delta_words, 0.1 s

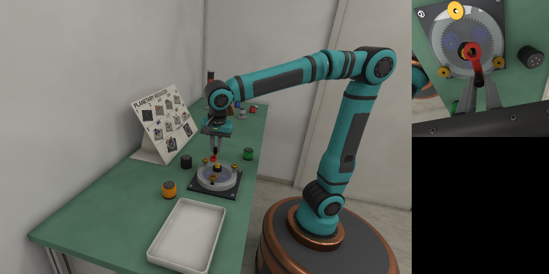R 53 408 769, 3 99 17, -97 -1 24, 14. Camera 537, 1 42 91, 100 -4 0

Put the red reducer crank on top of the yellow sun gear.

R right 19 down 6 away 8 cw 3 close 14
